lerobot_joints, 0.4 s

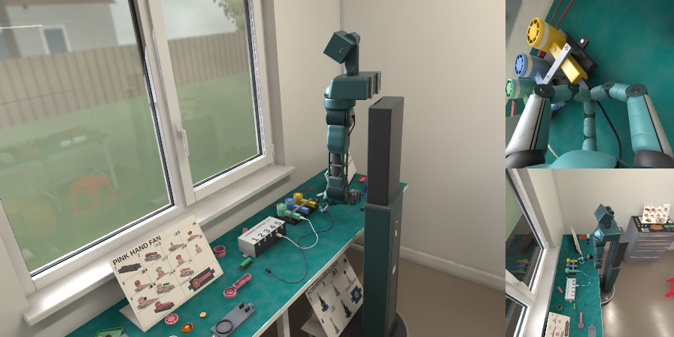R joints 91 -12 79 86 -85 59, 289 -214 805, 69 -14 -71, -72 -6 -69, 0, tips 0 -6 134, 8 5 136, -8 5 136. Torso joints 764. Base. Camera -493 1473 1803, 55 -75 -37, -83 -55 -10
{"j1.pos": 90.6, "j2.pos": -12.4, "j3.pos": 78.9, "j4.pos": 85.7, "j5.pos": -84.9, "j6.pos": 58.7, "grip.pos": 0, "thumb_x.pos": 0.0, "thumb_y.pos": -5.9, "thumb_z.pos": 133.9, "index_x.pos": 8.4, "index_y.pos": 4.8, "index_z.pos": 136.2, "middle_x.pos": -8.4, "middle_y.pos": 4.8, "middle_z.pos": 136.4, "t1.pos": 763.9, "forward.pos": 0.0, "left.pos": 0.0, "turn_left.pos": 0.0}

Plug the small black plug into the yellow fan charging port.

{"j1.pos": 90.5, "j2.pos": -12.3, "j3.pos": 78.9, "j4.pos": 85.8, "j5.pos": -84.8, "j6.pos": 58.7, "grip.pos": 18, "thumb_x.pos": 0.0, "thumb_y.pos": -20.1, "thumb_z.pos": 136.7, "index_x.pos": 18.9, "index_y.pos": 11.2, "index_z.pos": 136.5, "middle_x.pos": -18.8, "middle_y.pos": 11.1, "middle_z.pos": 136.6, "t1.pos": 763.9, "forward.pos": -0.1, "left.pos": 0.0, "turn_left.pos": 0.0}
